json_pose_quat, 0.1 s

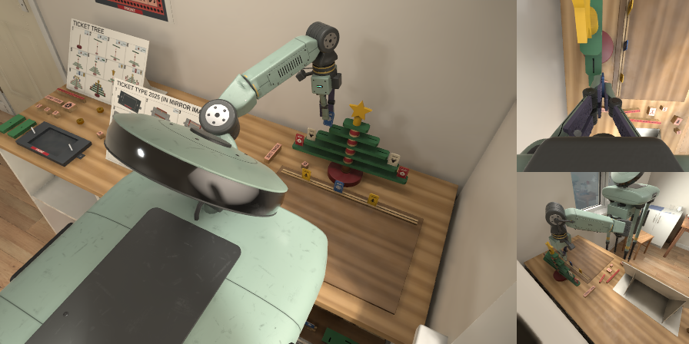R 792 25 251, 0 -18 -98, -100 -6 1, 2. Base. Camera -133 -242 986, 60 33 -73, 48 -88 0
{"arm": {"position": [0.792, 0.025, 0.251], "rotation": [0.065, 0.724, -0.684, 0.063], "gripper": 0.002}, "base": [0.000, 0.000, 0.000]}

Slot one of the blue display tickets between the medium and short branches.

{"arm": {"position": [0.808, 0.042, 0.231], "rotation": [0.061, 0.725, -0.683, 0.062], "gripper": 0.000}}
